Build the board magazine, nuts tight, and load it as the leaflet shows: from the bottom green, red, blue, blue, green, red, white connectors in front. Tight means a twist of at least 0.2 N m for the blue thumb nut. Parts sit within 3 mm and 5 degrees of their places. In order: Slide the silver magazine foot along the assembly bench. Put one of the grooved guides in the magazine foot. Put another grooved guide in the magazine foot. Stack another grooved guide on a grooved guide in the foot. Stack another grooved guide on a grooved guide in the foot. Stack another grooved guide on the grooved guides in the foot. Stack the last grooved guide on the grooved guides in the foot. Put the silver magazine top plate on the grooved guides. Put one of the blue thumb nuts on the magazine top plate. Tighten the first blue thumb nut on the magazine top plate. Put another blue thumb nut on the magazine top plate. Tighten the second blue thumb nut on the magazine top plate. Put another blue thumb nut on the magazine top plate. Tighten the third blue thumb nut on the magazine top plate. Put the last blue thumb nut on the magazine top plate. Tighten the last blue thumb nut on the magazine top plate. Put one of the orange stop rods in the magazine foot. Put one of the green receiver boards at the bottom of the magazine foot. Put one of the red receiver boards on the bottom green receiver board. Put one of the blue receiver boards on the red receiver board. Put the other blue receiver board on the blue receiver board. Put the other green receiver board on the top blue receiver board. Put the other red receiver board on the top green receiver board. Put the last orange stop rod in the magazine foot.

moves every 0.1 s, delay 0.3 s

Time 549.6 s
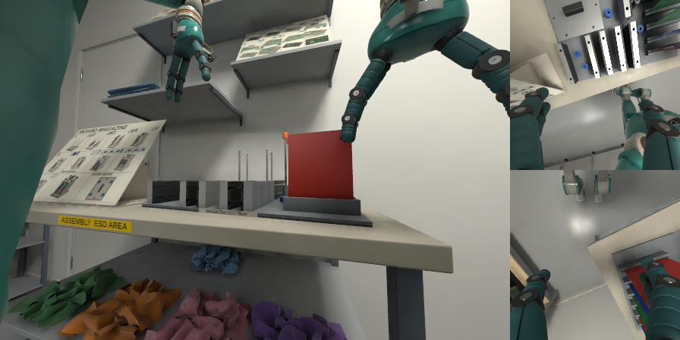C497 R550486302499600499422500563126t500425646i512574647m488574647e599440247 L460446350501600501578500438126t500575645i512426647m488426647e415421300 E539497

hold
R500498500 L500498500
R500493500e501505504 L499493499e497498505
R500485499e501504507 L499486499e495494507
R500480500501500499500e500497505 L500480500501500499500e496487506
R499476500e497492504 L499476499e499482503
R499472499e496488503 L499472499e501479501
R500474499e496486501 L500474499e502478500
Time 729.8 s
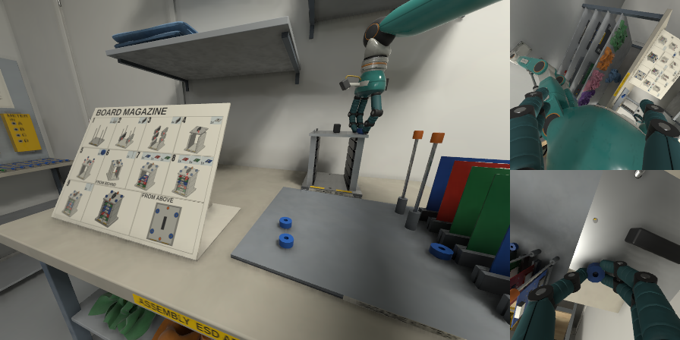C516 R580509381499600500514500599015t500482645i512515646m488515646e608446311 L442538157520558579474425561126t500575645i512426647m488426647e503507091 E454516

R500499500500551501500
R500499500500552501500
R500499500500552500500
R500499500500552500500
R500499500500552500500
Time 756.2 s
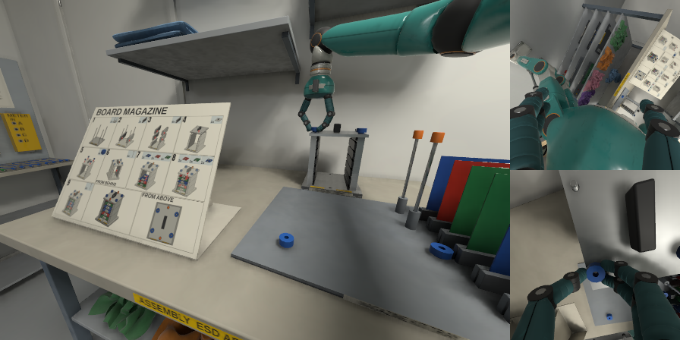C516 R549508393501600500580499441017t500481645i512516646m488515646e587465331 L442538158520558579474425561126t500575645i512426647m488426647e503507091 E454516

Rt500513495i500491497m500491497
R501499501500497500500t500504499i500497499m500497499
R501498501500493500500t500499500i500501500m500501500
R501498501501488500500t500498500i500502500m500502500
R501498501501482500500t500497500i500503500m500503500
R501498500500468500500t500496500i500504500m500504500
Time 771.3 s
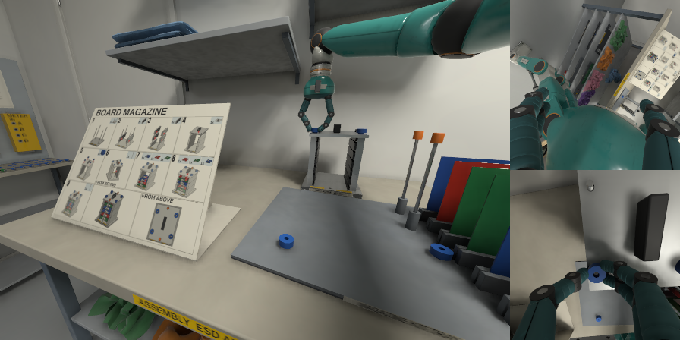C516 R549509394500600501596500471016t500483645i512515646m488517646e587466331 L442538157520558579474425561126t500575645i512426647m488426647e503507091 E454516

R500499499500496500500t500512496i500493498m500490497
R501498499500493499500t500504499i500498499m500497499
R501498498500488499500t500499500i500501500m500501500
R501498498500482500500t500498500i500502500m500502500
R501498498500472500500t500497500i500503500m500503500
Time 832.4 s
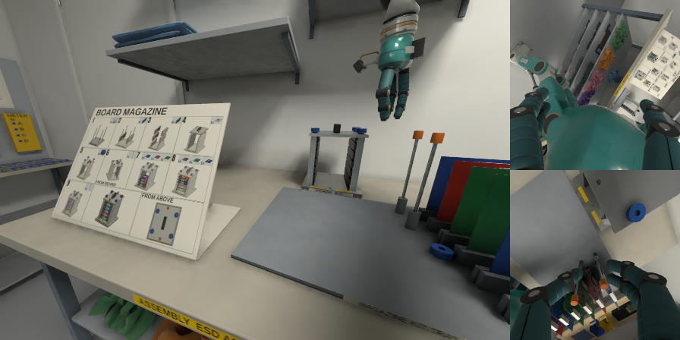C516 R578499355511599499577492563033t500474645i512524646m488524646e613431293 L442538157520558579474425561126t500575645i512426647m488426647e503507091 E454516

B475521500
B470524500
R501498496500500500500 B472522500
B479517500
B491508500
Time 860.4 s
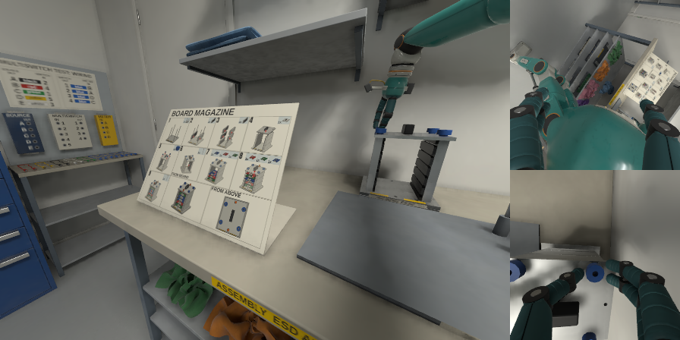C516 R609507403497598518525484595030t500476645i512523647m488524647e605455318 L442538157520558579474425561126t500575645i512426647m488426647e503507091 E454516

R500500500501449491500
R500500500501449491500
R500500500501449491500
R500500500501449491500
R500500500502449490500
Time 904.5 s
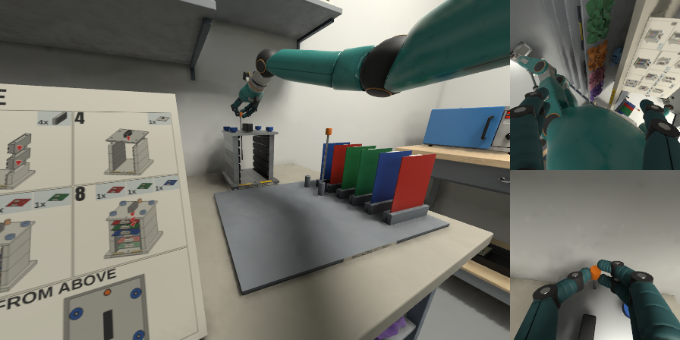C516 R485500430459555573584492554007t500487645i512511647m488511646e562482337 L442538157520558579474425561126t500575645i512426647m488426647e503507091 E454516

hold
hold
hold
hold
R500502500
R500504500
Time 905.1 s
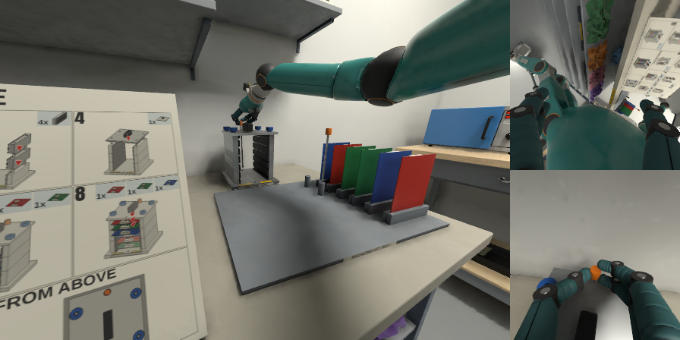C516 R485506430459555573584492554007t500487645i512511647m488511646e563484337 L442538157520558579474425561126t500575645i512426647m488426647e503507091 E454516

R500505500
R500504500
hold
hold
R500501500
hold
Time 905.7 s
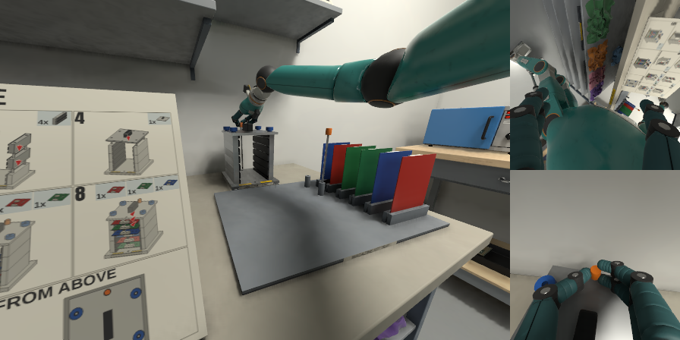C516 R485507430459555572584492554007t500487645i512511647m488511646e563485337 L442538157520558579474425561126t500575645i512426647m488426647e503507091 E454516

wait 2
Rt500511495i500489495m500492497
Rt500502499i500498499m500499499
Rt500499500i500501500m500501500
Rt500498500i500502500m500502500
Rt500497500i500503500m500503500
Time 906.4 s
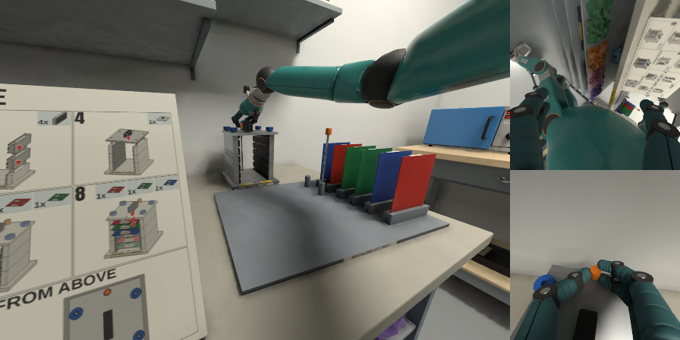C516 R485508430459555572584492554008t500486645i512512647m488511646e563485337 L442538158520558579474425561126t500575645i512426647m488426647e503507091 E454516

Rt500494500i500507500m500506500
Rt500492500i500508499m500509500
Rt500495500i500506500m500507501
hold
hold
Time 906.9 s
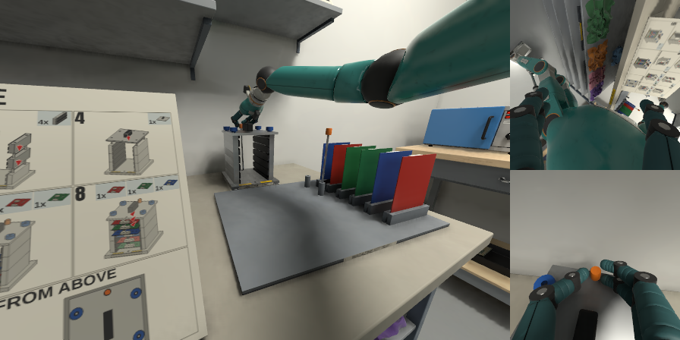C516 R485508430459555572584492554020t500480645i512518647m488517646e563485337 L442538157520558579474425561126t500575645i512426647m488426647e503507091 E454516

hold
R500499500
hold
hold
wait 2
R500487499499500499500
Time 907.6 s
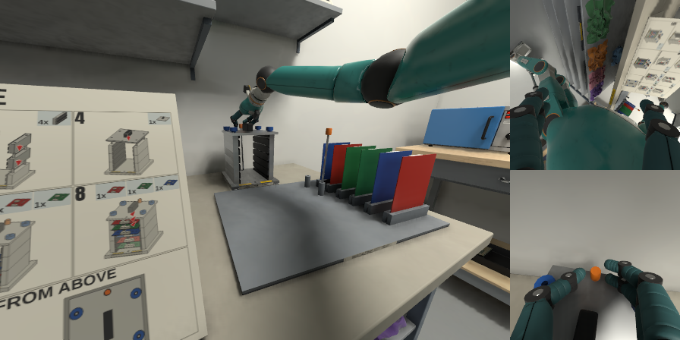C516 R485507430459555572584492554026t500478645i512521647m488522647e563485337 L442538157520558579474425561126t500575645i512426647m488426647e503507091 E454516

R500476499497501499500
R501476497492503497500
R502485494487504495500
R502490491485505494500
R504494488484505494500
R504497486487504495500
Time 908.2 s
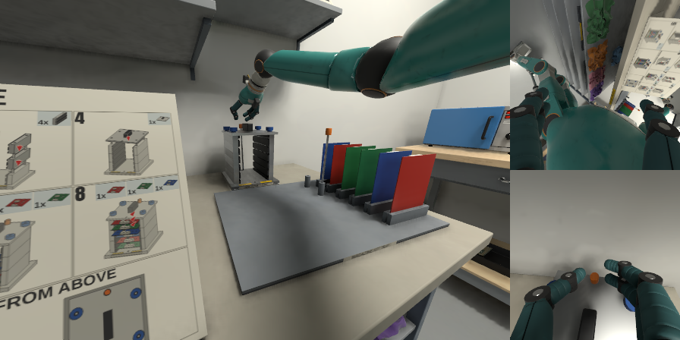C516 R486499429464565567585494552026t500478645i512521647m488522647e557478337 L442538158520558579474425561126t500575645i512426647m488426647e503507091 E454516

R505499488491503497500
R503500493494502498500
hold
hold
hold
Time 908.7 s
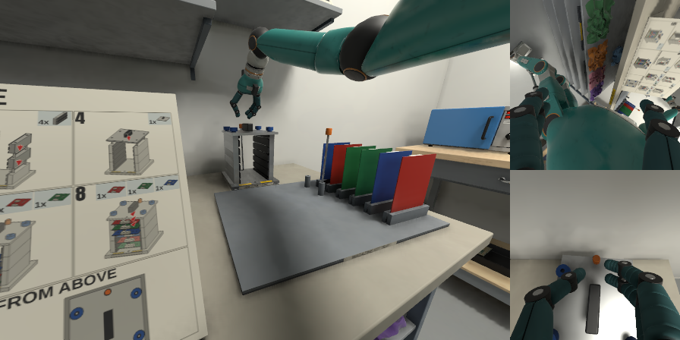C516 R488497423474580554588497547026t500478645i512521647m488522647e550472337 L442538158520558579474425561126t500575645i512426647m488426647e503507091 E454516

R501500500
hold
hold
R501500500 B500500501
R503500501 B499499503
R505500501 B499499504
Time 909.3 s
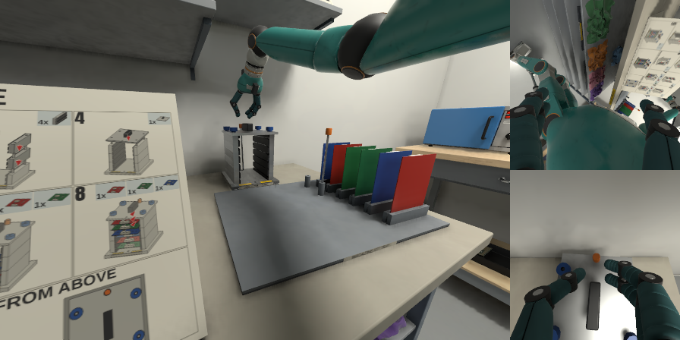C516 R488497422474580554588497547026t500478645i512521647m488522647e550472337 L442538157520558579474425561126t500575645i512426647m488426647e503507091 E454516

R506501501500501500500 B498498505
R506501501500502500500 B498498506
R508500501 B498498507
R510499502500502500500 B498497508
R511500502500502500500 B497497510
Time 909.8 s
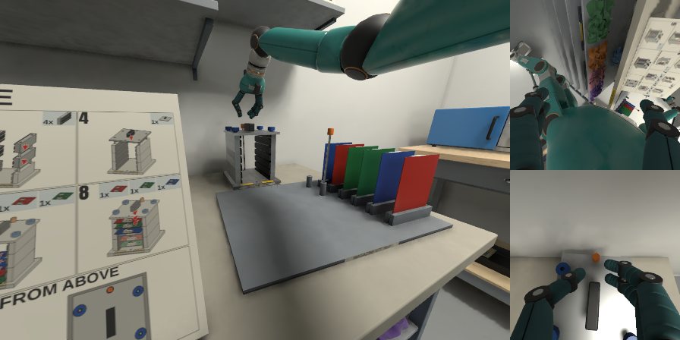C516 R491497423475580554589497545026t500478645i512521647m488522647e552472337 L442538157520558579474425561126t500575645i512426647m488426647e502507091 E454516

R512500502500502500500 B496497511
R513500501500503500500 B496496512
R514499501e512497499 B496496513
R515500502500503500500 B496495514
R517500502500503500500 B496495515
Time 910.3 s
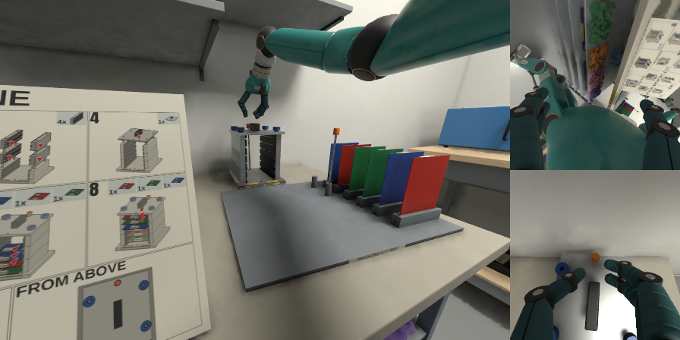C516 R497497424477580555591497542026t500478645i512521647m488522647e556473337 L442538158520558579474425561126t500575645i512426647m488426647e503507091 E454516

R518502502500503500500 B495495516
R519500502500504500500 B495495517
R519499500500504500500 B495494518
R520500501500504500500 B494494518
R521501501500504500500 B494494519
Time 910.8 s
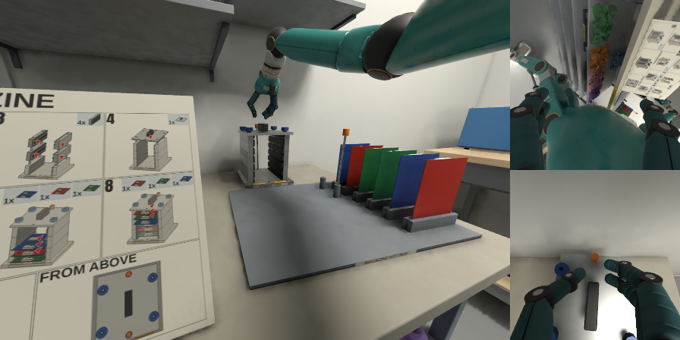C516 R508497425481580557594497535026t500478645i512521647m488522647e564472337 L442538157520558579474425561126t500575645i512426647m488426647e501507091 E454516

R523500500500504500500 B494493520
R523500500500504500500 B494493521
R523501500500504500500 B494493521
R524500499500504500500 B494493522
R524499499500504500500 B493493523
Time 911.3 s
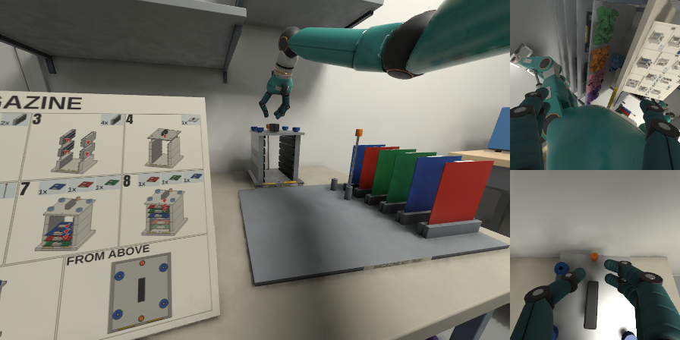C516 R519497425485580558596497529026t500478645i512521647m488522647e572472336 L442538157520558579474425561126t500575645i512426647m488426647e503507091 E454516

R525500498500505500500 B493493523
R526500497499505500500 B493493523
R526500497499505500500 B493492524
R526501497500505500500 B493492524
R526500497500505500500 B493492524
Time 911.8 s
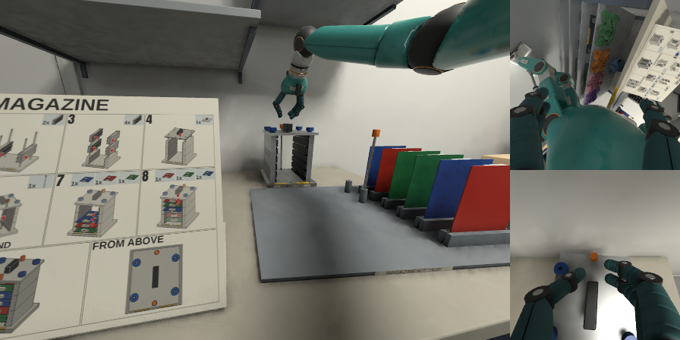C516 R533497425490580559598497520026t500478645i512521647m488522647e582470333 L442538157520558579474425561126t500575645i512426647m488426647e503507091 E454516

R526500496500505500500 B492492524
R526500495500505500500e519488489 B492492525
R527500494500505500500 B493492525
R526500494500505500500 B493492524
R525502494499505500500 B493492524
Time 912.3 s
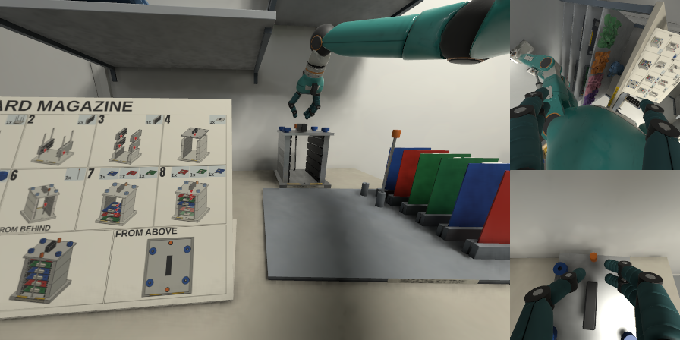C516 R547498423496580560599497511026t500478645i512521647m488522647e592466328 L442538157520558579474425561126t500575645i512426647m488426647e503507091 E454516

R525500493500505500500 B493493524
R524499493500504500500 B493493524
R524499492500504500500 B493492523
R524500492500505501500 B493492523
R523501492499505500500 B493493523
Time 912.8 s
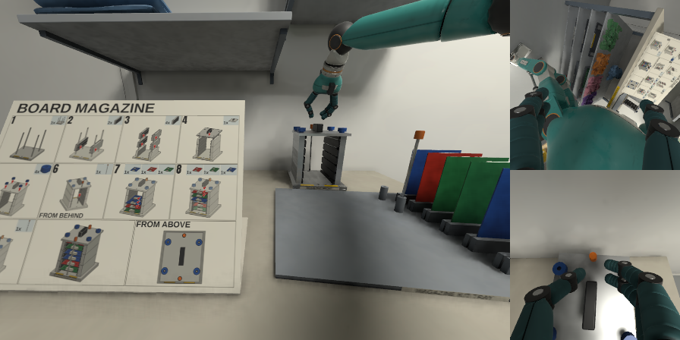C516 R563498419502580560600497501026t500478645i512521647m488522647e602459321 L442539157520558579474425561126t500575645i512426647m488426647e501507091 E454516

R522501492499504500500 B493493522
R521499491500504500500 B494493521
R522500491500504500500 B494493521
R521501492500504500500 B494493521
R520500492500504500500 B494494520
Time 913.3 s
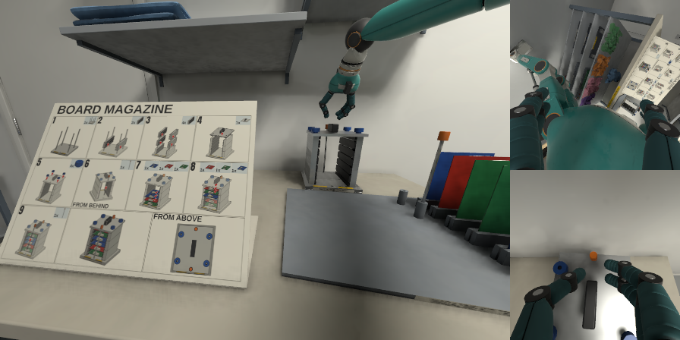C516 R575497415507580560600497492026t500478645i512521647m488522647e606447314 L442538157520558579474425561126t500575645i512426647m488426647e503507091 E454516

R519500491499504500500 B494494519
R517500491500504500500 B494494518
R517500491500504500500 B495494517
R516500492500503500500 B495495517
R514500493500503500500 B495495516
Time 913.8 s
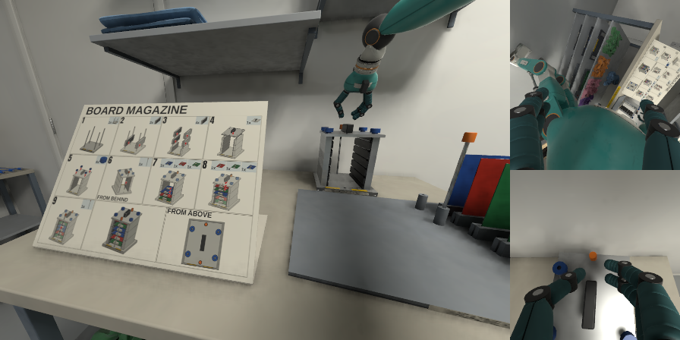C516 R586498410511580559599497485026t500478645i512521647m488522647e607438307 L442538157520558579474425561126t500575645i512426647m488426647e503507091 E454516

R513500492500503500500 B496496514
R513500492500503500500 B496496513
R511500493499502500500 B496496512
R511500494499502500500 B497496512
R510500495500502500500 B497497511
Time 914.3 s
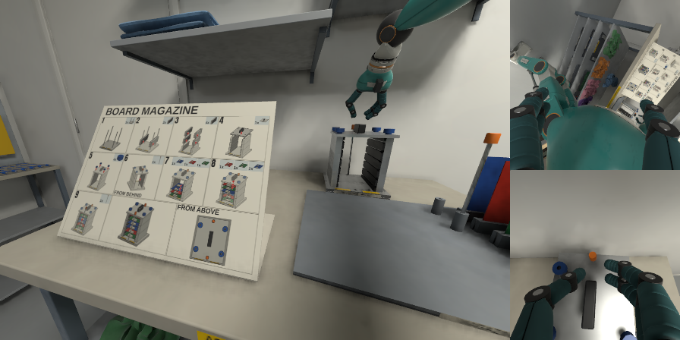C516 R594498406515580558598497479026t500478645i512521647m488522647e607433302 L442538157520558579474425561126t500575645i512426647m488426647e503507091 E454516

R508501495500502500500 B497497509
R507499495500502500500 B497497507
R507500496 B498498507
R505501497500501500500 B499498506
R503500498500501500500 B499499504
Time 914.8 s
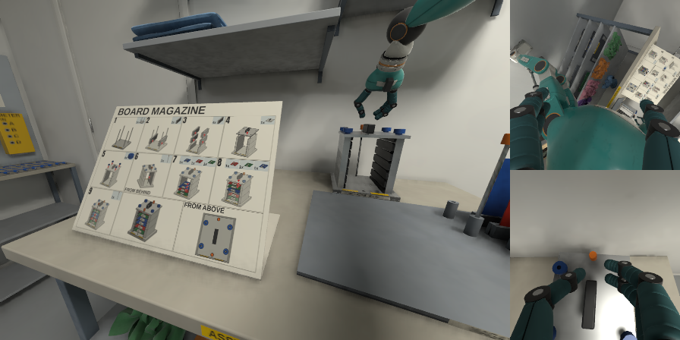C516 R599497403517580557597497475026t500478645i512521647m488522647e608431299 L442538157520558579474425561126t500575645i512426647m488426647e503507091 E454516

R502500499 B499499503
R502499498
hold
hold
hold
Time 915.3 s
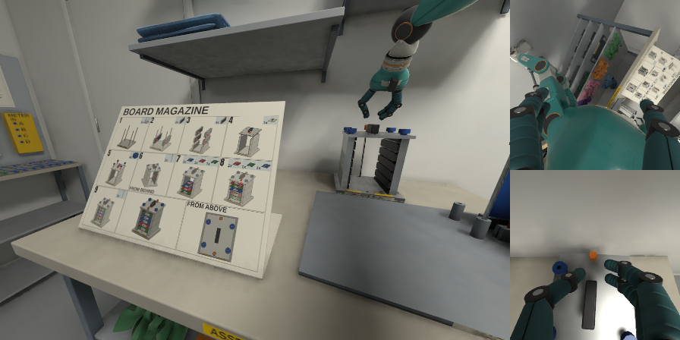C516 R601498402518580557597497474026t500478645i512521647m488522647e608430298 L442538157520558579474425561126t500575645i512426647m488426647e503507091 E454516

R501494508496501501500
R502489516491503503500
R502488520488503504500
R502488519487503505500
R503493515487504505500
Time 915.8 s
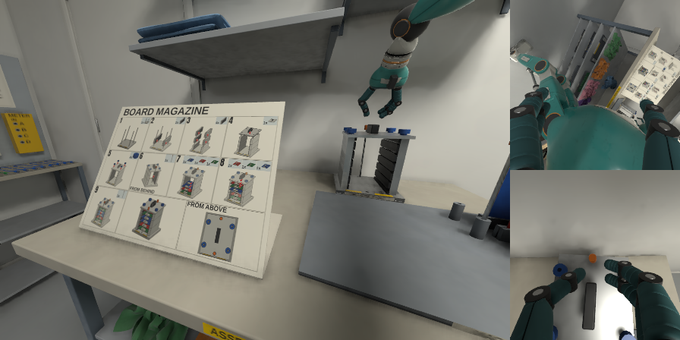C516 R602495405517584551596498472026t500478645i512521647m488522647e608434303 L442539158520558579474425561126t500575645i512426647m488426647e503507091 E454516

R505499511488504505500
R503510507491504504500
R499517503495502502500
R500512501498501500500
R501505500
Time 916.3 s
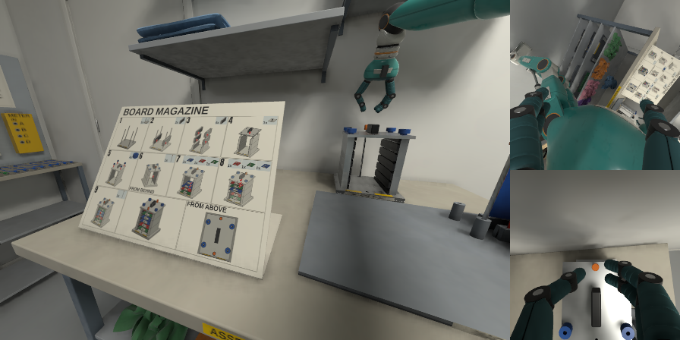C516 R603494412510595530594500467026t500478645i512521647m488522647e600458322 L442538157520558579474425561126t500575645i512426647m488426647e503507091 E454516

hold
hold
R500510501501500499500
R500519501
R500521501
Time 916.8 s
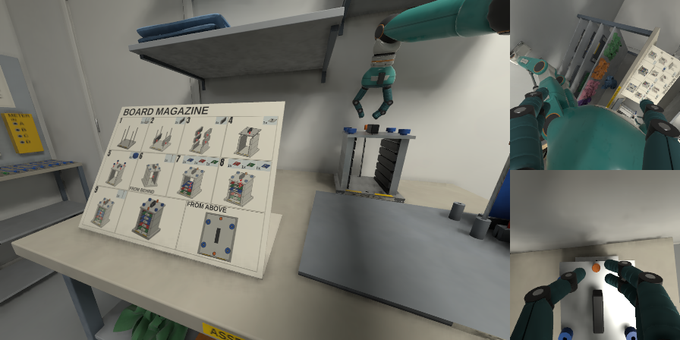C516 R602497412510595528594500466026t500478645i512521647m488522647e600460323 L442538157520558579474425561126t500575645i512426647m488426647e503507091 E454516

R499518501500500500500
R499511501
R500504500
hold
hold
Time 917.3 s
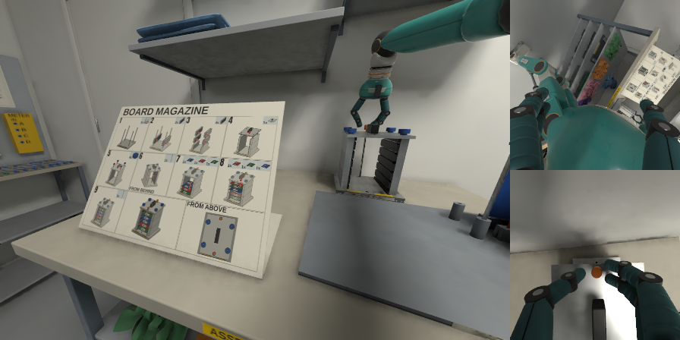C516 R602507412511595529594499466026t500478645i512521647m488522647e602461322 L442538157520558579474425561126t500575645i512426647m488426647e503507091 E454516

R500501500t500504500i500495500m500495500
R499502501i500494500
Rt500505500m500494500
R500500500t500504500i500494500m500494500
Rt500504500i500494500m500494500
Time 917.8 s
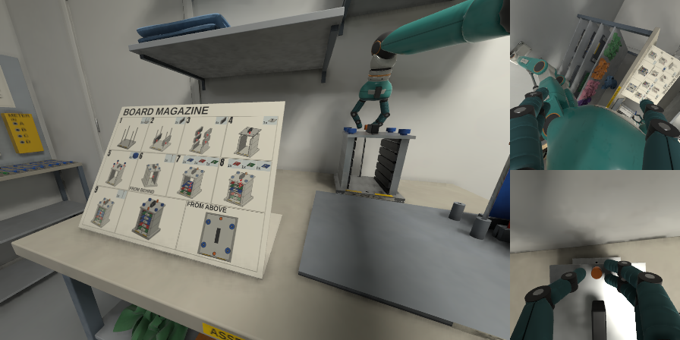C516 R602507412511595529594499466021t500480645i512518647m488519647e602461322 L442538157520558579474425561126t500575645i512426647m488426647e503507091 E454516

Rt500504500i500494500m500494500
Rt500504500i500494499m500499499
Rt500504500i500499499m500500499
Rt500500501i500498499m500498499
Rt500507497i500493498m500491498
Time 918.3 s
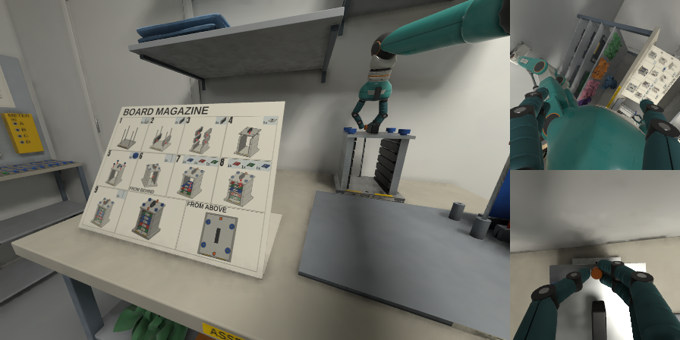C516 R603507412511595529594499466009t500486645i512511647m488513647e602461322 L442538157520558579474425561126t500575645i512426647m488426647e503507091 E454516

Rt500514493i500486495m500485495
Rt500521488i500483492m500482492
Rt500520489i500485493
Rt500519490m500482492
R500498500t500518491
